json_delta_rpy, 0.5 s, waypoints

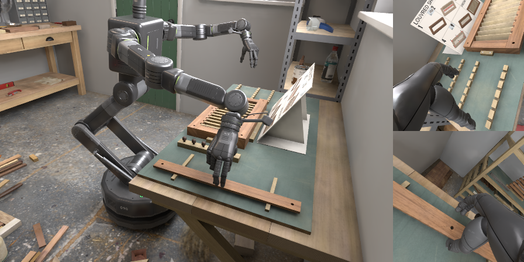R 582 -614 839, 0 0 -100, -15 -99 0, 62, tips 15 8 124, 24 85 126, 6 86 126, -10 40 66, -21 39 60. L 547 338 964, 0 0 -100, -66 75 0, 96, tips 15 12 123, 24 -106 124, 6 -106 125, -10 -40 66, -22 -39 60. Base. Camera 642 -1271 1333, -20 86 -47, 97 26 5

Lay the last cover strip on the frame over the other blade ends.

{"right": {"position": {"x": 1.1, "y": 0.9, "z": -11.0}, "rotation": {"roll": -0.1, "pitch": 0.0, "yaw": 0.1}, "grip": 0.55, "thumb": {"thumb_x": 0.0, "thumb_y": 5.0, "thumb_z": 0.0}, "index": {"index_x": 0.0, "index_y": -4.0, "index_z": 0.0}, "middle": {"middle_x": 0.0, "middle_y": -5.0, "middle_z": 0.0}, "ring": {"ring_x": 0.0, "ring_y": 0.1, "ring_z": 0.0}, "little": {"little_x": 0.2, "little_y": -0.1, "little_z": 0.0}}, "left": {"position": {"x": 0.1, "y": 0.0, "z": -0.1}, "thumb": {"thumb_x": 0.2, "thumb_y": -0.5, "thumb_z": 0.0}, "index": {"index_x": 0.0, "index_y": -0.2, "index_z": 0.4}, "middle": {"middle_x": -0.1, "middle_y": -0.2, "middle_z": 0.3}, "ring": {"ring_x": -0.1, "ring_y": -0.2, "ring_z": -0.5}, "little": {"little_x": 0.2, "little_y": 0.0, "little_z": 0.1}}}
